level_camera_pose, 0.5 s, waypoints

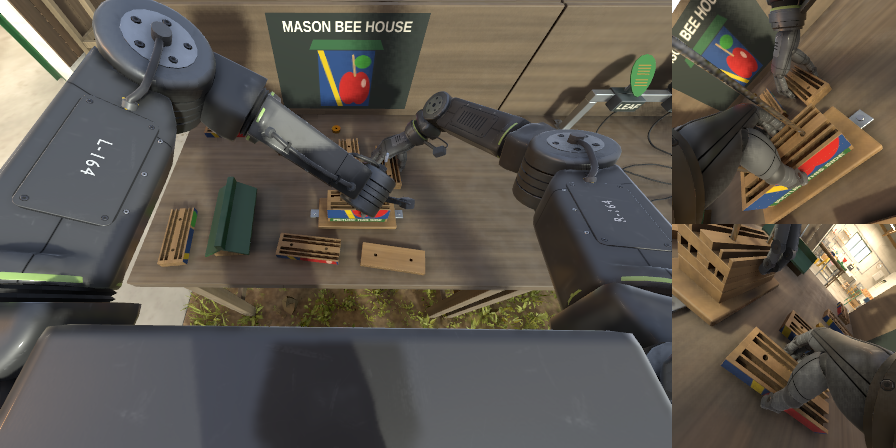R 149 553 478, 0 100 0, -100 0 -3, 55, tips 13 4 105, 18 72 105, 3 72 105, -10 72 102, -23 76 91. L 66 501 334, -1 100 0, -3 0 -100, 58, tips 13 -3 105, 18 -74 106, 4 -74 105, -11 -74 102, -23 -71 92. Base. Camera 565, 0 88 47, 100 0 0
R537638370500600500400500497055t500500500i500500500m500500500r500500500l500500500 L516625334499600500497500400058t500500500i500500500m500500500r500500500l500500500 B500500500

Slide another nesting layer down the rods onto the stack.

R537638370500600499400500498038t502531495i500483498m500493499r500496500l500491501 L516625334499600500497500400073t500507500i500492500m500492500r500491500l500490497 B500501500
